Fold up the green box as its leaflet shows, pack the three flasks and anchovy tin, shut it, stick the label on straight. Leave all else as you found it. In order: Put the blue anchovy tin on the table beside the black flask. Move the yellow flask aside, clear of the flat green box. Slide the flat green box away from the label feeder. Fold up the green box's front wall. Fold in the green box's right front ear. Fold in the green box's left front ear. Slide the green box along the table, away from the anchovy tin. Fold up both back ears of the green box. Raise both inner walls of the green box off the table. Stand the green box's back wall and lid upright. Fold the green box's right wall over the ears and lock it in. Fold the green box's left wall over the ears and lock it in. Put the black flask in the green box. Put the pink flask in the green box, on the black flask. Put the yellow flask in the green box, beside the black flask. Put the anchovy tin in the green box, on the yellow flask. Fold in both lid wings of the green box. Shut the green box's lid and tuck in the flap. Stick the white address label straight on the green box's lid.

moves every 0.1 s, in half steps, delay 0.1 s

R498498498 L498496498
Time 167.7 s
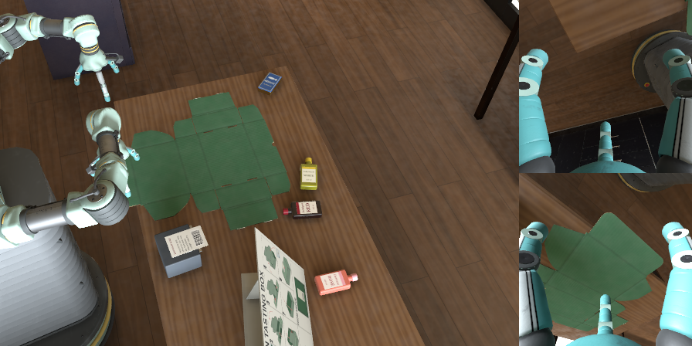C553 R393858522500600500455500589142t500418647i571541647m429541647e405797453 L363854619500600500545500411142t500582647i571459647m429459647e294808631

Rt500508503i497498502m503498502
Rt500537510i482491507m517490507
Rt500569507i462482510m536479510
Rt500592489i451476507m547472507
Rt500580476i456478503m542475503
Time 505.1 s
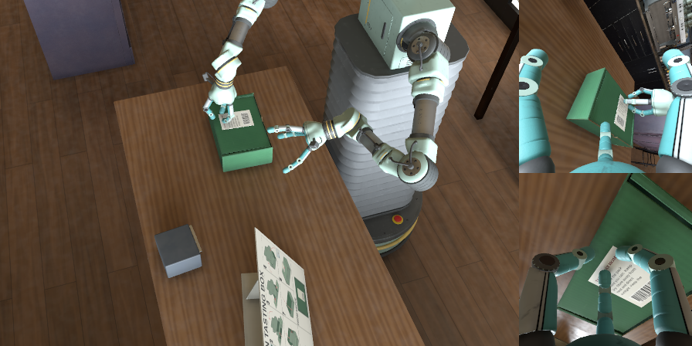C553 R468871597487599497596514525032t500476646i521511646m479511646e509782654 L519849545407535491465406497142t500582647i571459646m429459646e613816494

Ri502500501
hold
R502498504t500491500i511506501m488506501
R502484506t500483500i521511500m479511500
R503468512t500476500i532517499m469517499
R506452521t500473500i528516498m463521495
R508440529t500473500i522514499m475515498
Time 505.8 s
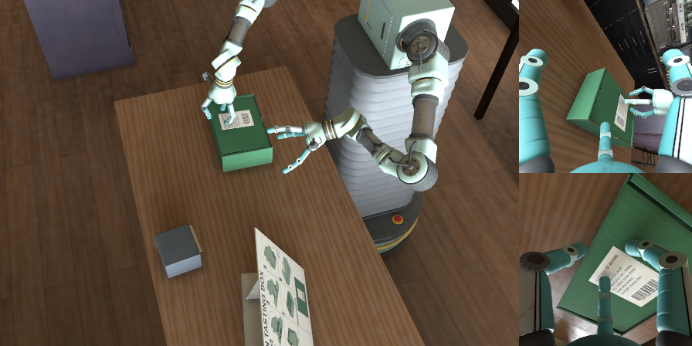C553 R468870597487599497596514525067t500461646i537520647m462520647e508781655 L519849545407535491465406497142t500582647i571459646m429459646e613816494

R511434537t500475500i518512500m482512500
R513432547t500475500i518511501m487509502
R514434557t500482500
R515438569t500491500
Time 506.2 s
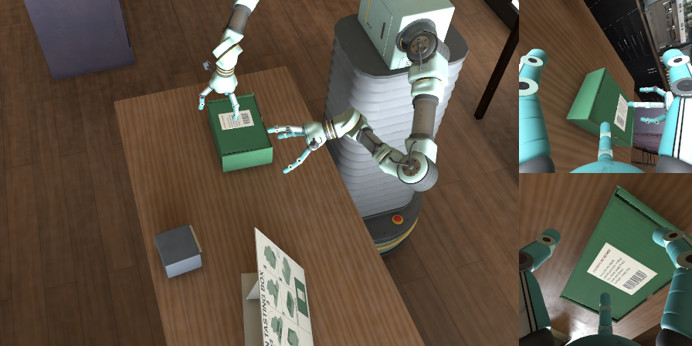C553 R469860602486599496596514525133t500428647i565537647m433538646e507772661 L519849545407535491465406497142t500582647i571459646m429459646e613815494

R516446577t500497500i501501500
R520452584
R522458588
R521462592e508456581
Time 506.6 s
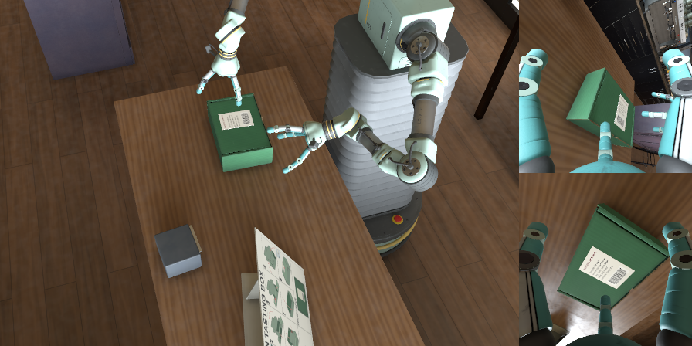C553 R471851615486599496596514525142t500418647i571541647m429541646e507761677 L519849545407535491465406497142t500582647i571459646m429459646e613815494

R521466594e510462583
R523470596
R523472596e513484593
R523472596e515494597
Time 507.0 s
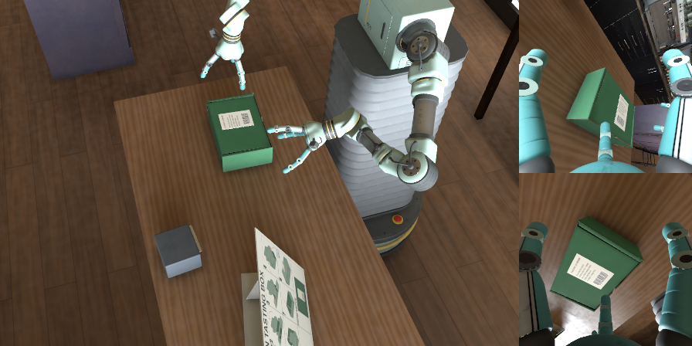C553 R474846629486599496596514525142t500418647i571541647m429541646e509755691 L519849545407535491465406497142t500582647i571459646m429459646e613815494

R523472596
R521470596
R523470594e527498594
R518476580e524508582 L502498502
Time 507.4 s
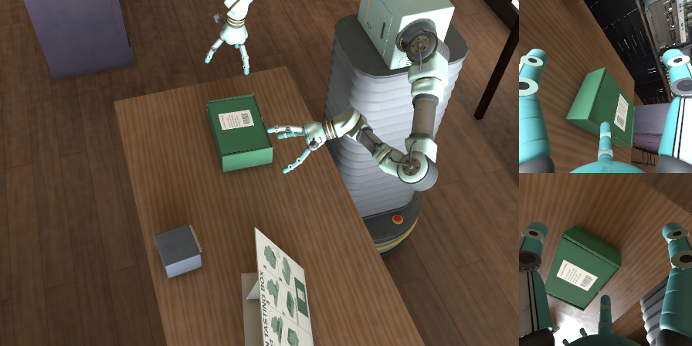C553 R477842642486599496596514525142t500418647i571541647m429541646e511754703 L519849545407535491465406497142t500582647i571459646m429459646e613815494

R514484551
hold
R503496508
hold
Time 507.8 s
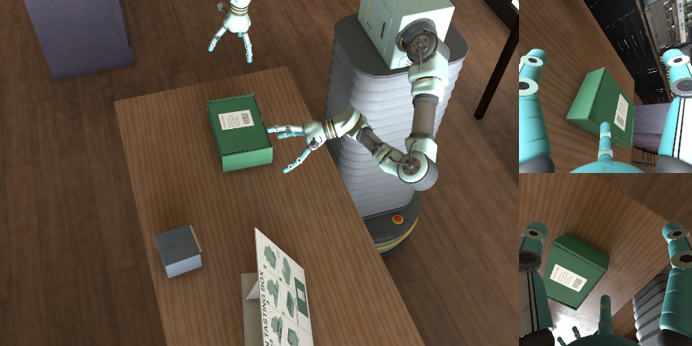C553 R480839652486599496596514525142t500418647i571541647m429541646e514755714 L519849545407535491465406497142t500582647i571459646m429459646e613816494

hold
hold
hold
R502498502
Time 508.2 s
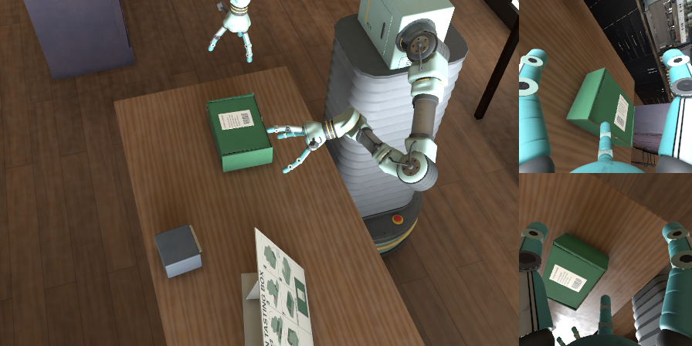C553 R479839652486599496596514525142t500418647i571541647m429541646e514755714 L519849545407535491465406497142t500582647i571459646m429459646e613816494

hold
hold
R502498502
R502498502
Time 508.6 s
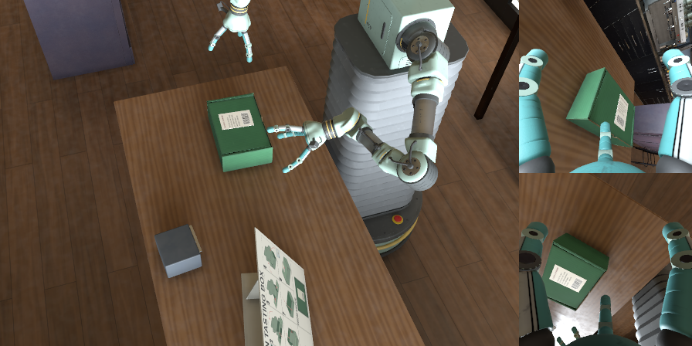C553 R479839652486599496596514525142t500418647i571541647m429541646e514755714 L519849545407535491465406497142t500582647i571459646m429459646e613816494

hold
hold
hold
hold
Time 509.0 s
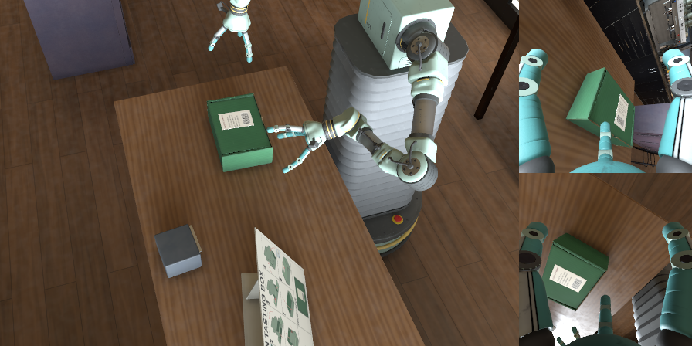C553 R479839652486599496596514525142t500418647i571541647m429541646e514755714 L519849545407535491465406497142t500582647i571459646m429459646e613816494

done
